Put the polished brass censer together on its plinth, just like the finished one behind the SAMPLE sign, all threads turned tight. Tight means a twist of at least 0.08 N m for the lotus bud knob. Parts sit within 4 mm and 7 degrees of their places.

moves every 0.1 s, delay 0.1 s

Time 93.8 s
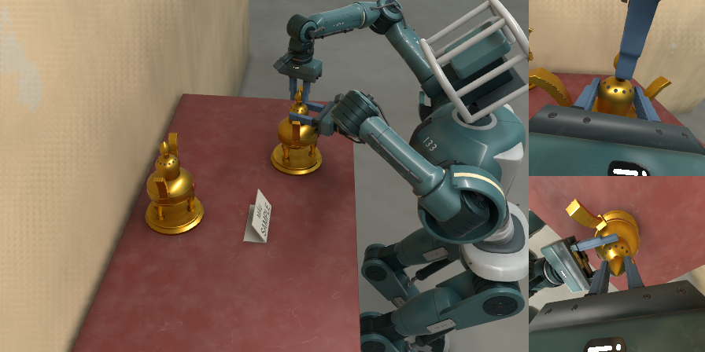C539 R518700574502600500419502559027e578652616 L514708576412503547547501588058e542658495

R498499501501558502500e507487493
R498499501501558502500
R498499501502558502500
R498499501502558502500e507486490
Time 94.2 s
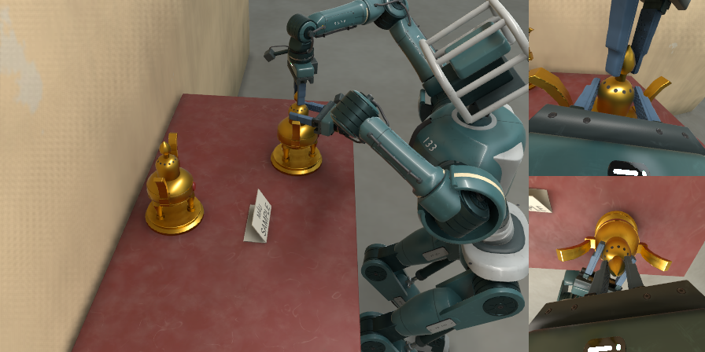C539 R518700574502600500489501599027e580648613 L514708576412504547547501588058e542658495

R498499501502558502500
R499499501501558502500e503493495
R499499501501558501500e500500500
R499499501500552501500
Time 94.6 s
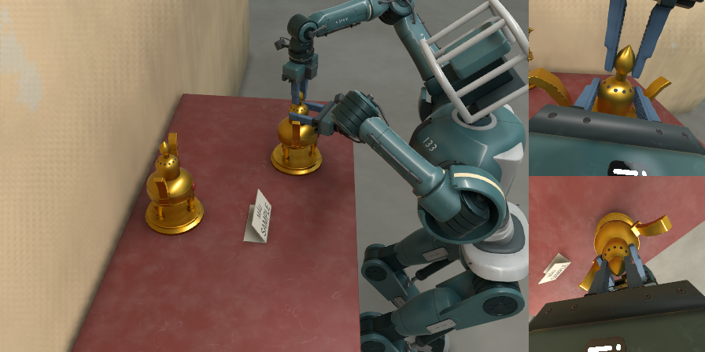C539 R517700574501600501566499575027e582643610 L514708576412504547547501588058e542658495

R499499501500544501500e500500500
R499499501501533501500e499503503
R499499501500525501500
R499499501500520501500
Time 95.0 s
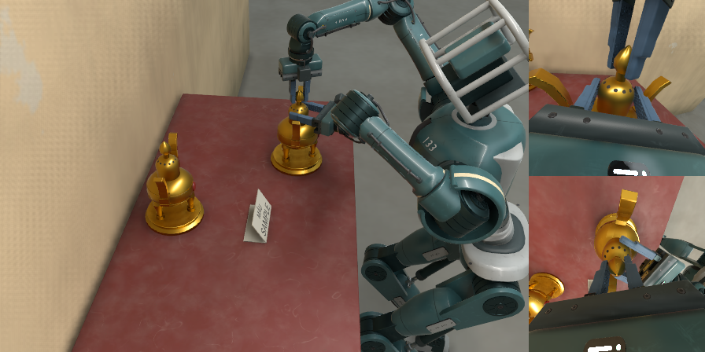C539 R517700574502600501598498521027e582644610 L514708576412503547547502588058e542658496

R499499501500519502500
R499499501501519501500e501499500
R499499501500520501500e499503503
R499499501500516501500
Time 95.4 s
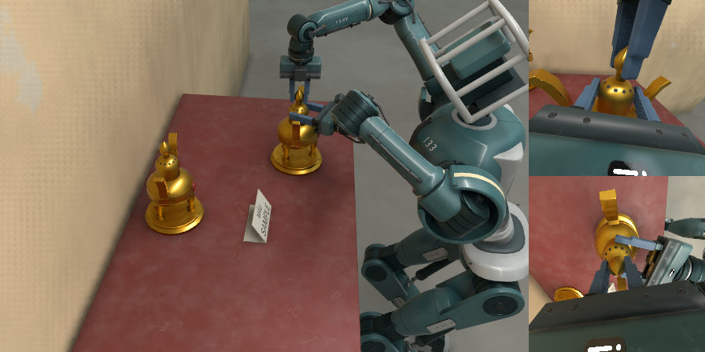C539 R517700574502600501600498492027e582643610 L514708576412503547547501588058e542658495

R499499501500511501500
R499499501501507501500
R499499501500506501500
R499499501500506501500
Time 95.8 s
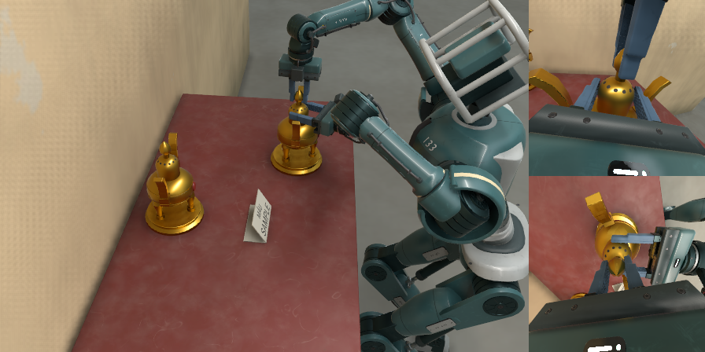C539 R517700574502600501597499475027e582644610 L514708576412503547547501588058e542658495

R499500501500507500500
R500500500500499500500 L500500500500500500500
hold
hold
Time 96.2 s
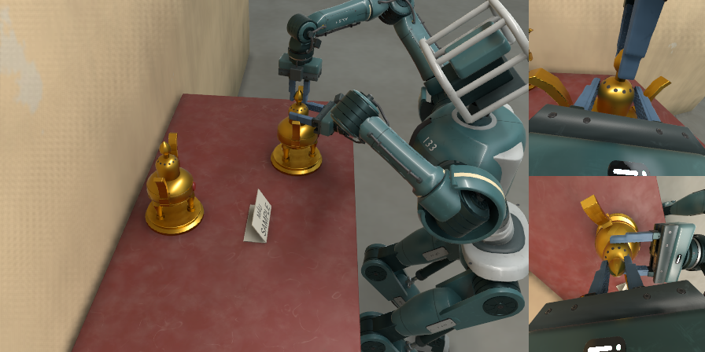C539 R517700574502600501595499469027e582643610 L514708576412504547547501588058e542658495

hold
hold
R500500500500502500500
R500500500500504500500
R500500499500506500500
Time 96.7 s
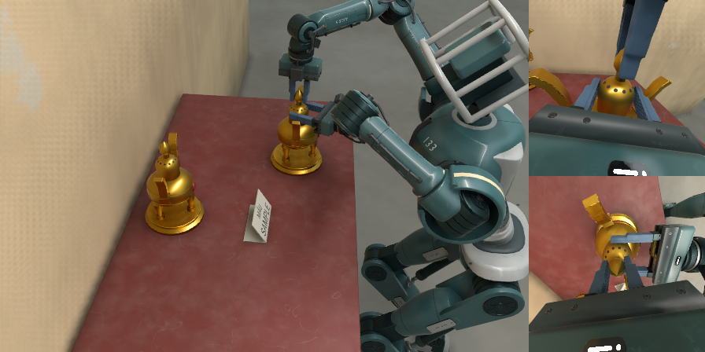C539 R517700574501600501596499471027e582643610 L514708576412503547547501588058e542658495

R500500500500507500500
hold
hold
R499500500500501500520 L500500500500500500518
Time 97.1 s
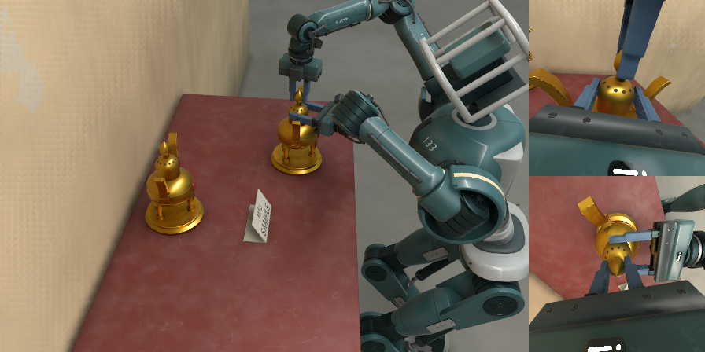C539 R517700574502600501593499464027e582643610 L514708576412503547547501588058e542658495

hold
hold
hold
L500500500
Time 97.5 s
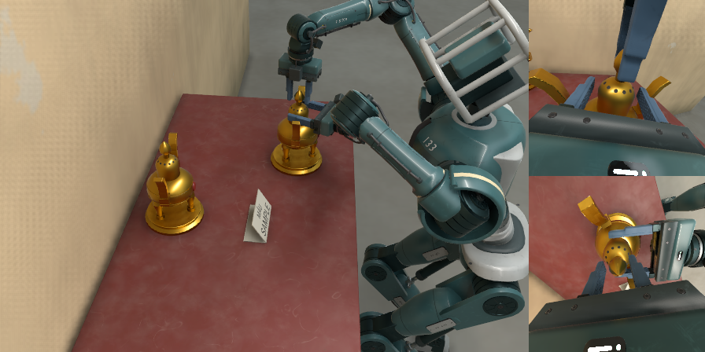C539 R517700574502600501593499463046e582643610 L514708576412503547548501588076e542658495

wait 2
R500493500 L506500497
R500485500 L513499493
R500474499 L524498487
R501467500 L530497482
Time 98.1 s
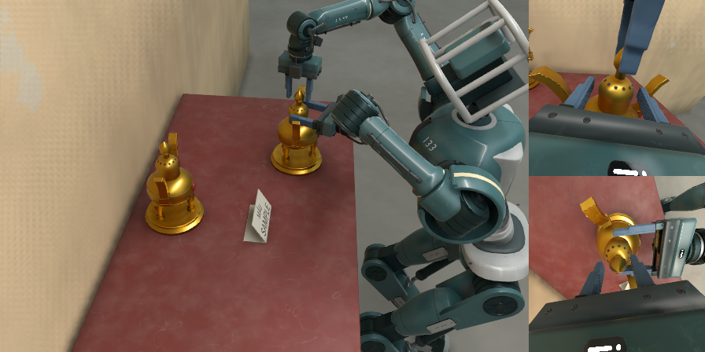C539 R517697574502600501593499463047e582642609 L516708574412504547547501588076e542658495

R507464504500501500500 L528491477e505487494
R515467509500501500540 L519482474500500501514e505481485
R526475517500501500540 L508472472e502477471
R534482523500500500540 L498465469500500500500e500475458
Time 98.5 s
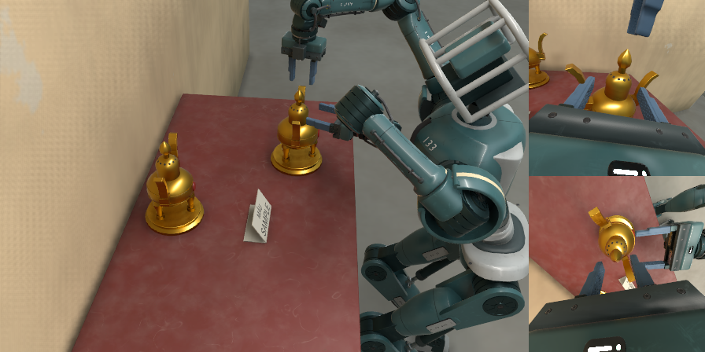C539 R520683576501600501593499462051e586639608 L527704565412503548548501588079e544652492

R538486525 L493460468e501474450
R536488522 L493460468e504476448
R527491516500500499500 L493462469e506481448
R517494511 L494465471e508485450
